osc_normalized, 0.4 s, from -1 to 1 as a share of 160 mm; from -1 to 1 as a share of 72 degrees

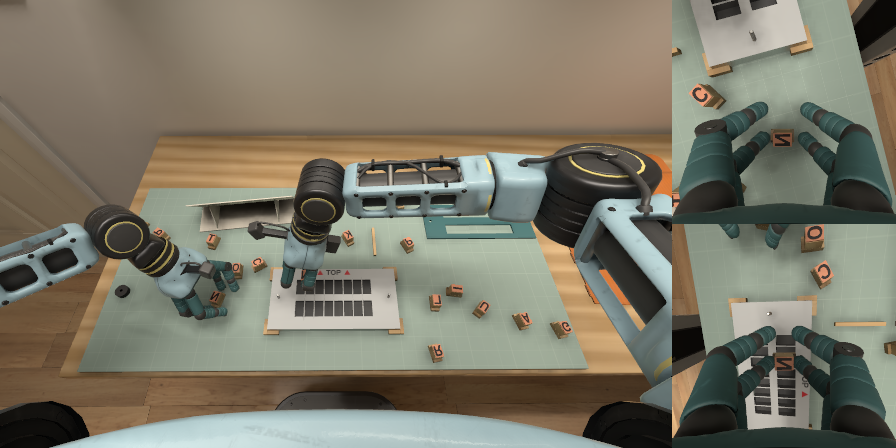R 362 75 886, -10 25 -96, 99 -1 -11, 15, tips 19 -16 131, 19 16 131, -19 17 131, -19 -17 131. L 328 222 847, -12 -41 -91, -96 27 1, 32, tips 19 24 131, 19 -24 131, -19 -24 131, -19 24 131. Base. Head 0 57. Camera 123 2 1429, 54 0 -84, 0 -100 0

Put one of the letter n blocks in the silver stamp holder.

[-0.015, -0.015, -0.118, -0.008, 0.008, 0.000, 0.73, 0.000, 0.000, 0.000, 0.000, 0.000, 0.000, 0.000, -0.007, -0.001, 0.000, 0.000, 0.000, 0.000, 0.000, 0.000, 0.000, 0.000, 0.000, 0.44, 0.000, 0.000, 0.000, 0.000, 0.000, 0.000, 0.000, 0.000, 0.000, 0.000, 0.000, 0.000, 0.000, 0.000, 0.000, 0.000, 0.000]
